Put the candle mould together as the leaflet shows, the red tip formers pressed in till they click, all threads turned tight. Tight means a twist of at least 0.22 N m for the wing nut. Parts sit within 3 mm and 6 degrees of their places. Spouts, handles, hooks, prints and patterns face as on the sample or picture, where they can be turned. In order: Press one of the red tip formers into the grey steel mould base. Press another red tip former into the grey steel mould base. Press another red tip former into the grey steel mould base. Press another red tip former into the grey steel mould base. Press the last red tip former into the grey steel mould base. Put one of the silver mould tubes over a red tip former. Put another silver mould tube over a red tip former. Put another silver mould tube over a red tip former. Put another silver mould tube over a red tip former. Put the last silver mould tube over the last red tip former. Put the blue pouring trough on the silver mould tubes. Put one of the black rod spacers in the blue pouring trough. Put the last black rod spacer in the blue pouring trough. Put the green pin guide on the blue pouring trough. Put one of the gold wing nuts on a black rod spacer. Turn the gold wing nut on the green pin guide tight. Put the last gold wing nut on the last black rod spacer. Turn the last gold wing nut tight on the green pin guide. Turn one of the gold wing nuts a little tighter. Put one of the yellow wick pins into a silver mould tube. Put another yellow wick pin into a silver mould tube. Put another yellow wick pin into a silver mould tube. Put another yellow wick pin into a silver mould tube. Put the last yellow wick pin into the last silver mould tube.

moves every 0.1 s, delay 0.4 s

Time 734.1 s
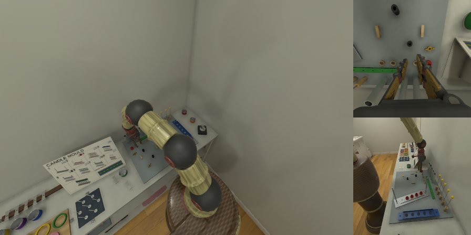C550 R411739375501600501423501436028e462590328

R498503499
hold
hold
hold
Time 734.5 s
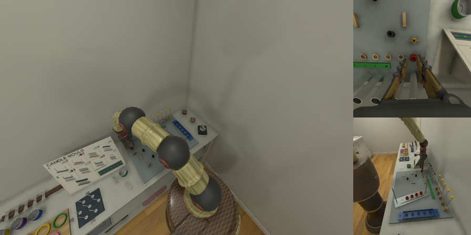C550 R397743372501600501423501436028e455598326

hold
hold
R502498501
R503498501
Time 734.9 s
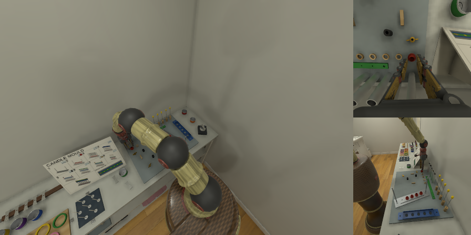C550 R396744372500600501423501436028e454599326

hold
R503498500
hold
hold
hold
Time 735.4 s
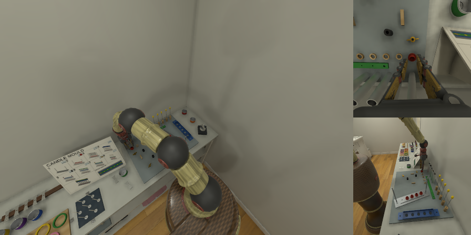C550 R396744372500600501423501436028e454599326

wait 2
R501501499
R501505499
R501510499
R501513500
R501511499
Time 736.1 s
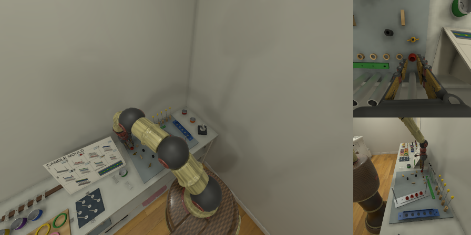C550 R396744372500600501423501436028e454599326

R501507500
hold
hold
hold
